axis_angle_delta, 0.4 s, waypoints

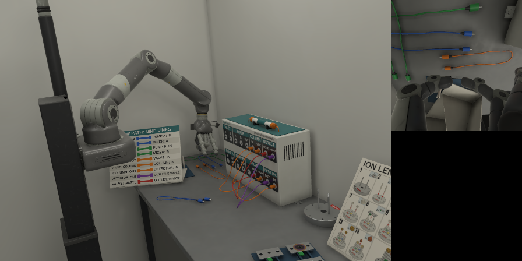R 595 307 98, -14 -5 -99, -4 -100 6, 17, tips 0 -21 158, 30 125 157, 0 19 160, -30 122 159. Base. Camera -117 -1414 689, 36 90 -25, 91 -39 -11

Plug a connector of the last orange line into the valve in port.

position: 1.0 1.3 -1.7; rotation: 0.01 0.04 -1.00 38.8; gripper: 1.6; thumb: 0.0 0.0 0.0; index: 0.0 0.0 0.0; middle: 0.0 0.0 0.0; ring: 0.0 0.3 -0.3
base: 0.0 0.0 0.0
